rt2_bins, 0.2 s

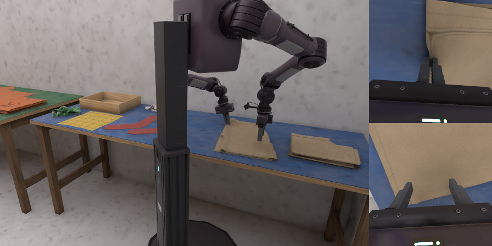R 379 16 74, 0 0 -100, 72 69 0, 71. L 401 363 22, 19 -21 -96, 64 -72 28, 4. Base. Camera -432 -922 576, 36 87 -35, 92 -38 0

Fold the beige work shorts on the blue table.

0 128 128 128 128 128 128 90 124 133 129 113 112 128 247 128 128 128
